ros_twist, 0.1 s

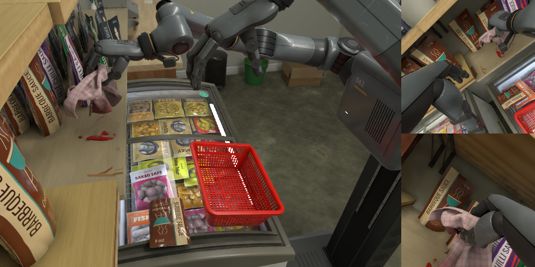R 856 -65 1304, 62 8 -78, 79 -2 62, 1, tips 17 38 123, 24 56 125, 6 55 126, -13 48 121. L 593 131 1400, 0 0 -100, -100 0 0, 96, tips 17 13 122, 29 -106 123, 6 -107 125, -18 -107 121. Camera 731 603 1637, -15 -78 -61, -98 19 1

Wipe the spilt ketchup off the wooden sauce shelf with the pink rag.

right_twist: {linear: {x: 0.000, y: 0.000, z: 0.000}, angular: {x: 0.00, y: 0.00, z: 0.00}}
right_gripper: {position: 0.000}
right_thumb: {thumb_x: 0.000, thumb_y: 0.000, thumb_z: 0.000}
right_index: {index_x: 0.000, index_y: 0.000, index_z: 0.000}
right_middle: {middle_x: 0.000, middle_y: 0.000, middle_z: 0.000}
right_ring: {ring_x: 0.000, ring_y: 0.000, ring_z: 0.000}
left_twist: {linear: {x: 0.000, y: 0.000, z: 0.000}, angular: {x: 0.00, y: 0.00, z: 0.00}}
left_gripper: {position: 0.096}
left_thumb: {thumb_x: 0.000, thumb_y: 0.000, thumb_z: 0.000}
left_index: {index_x: 0.000, index_y: 0.000, index_z: 0.000}
left_middle: {middle_x: 0.000, middle_y: 0.000, middle_z: 0.000}
left_ring: {ring_x: 0.000, ring_y: 0.000, ring_z: 0.000}
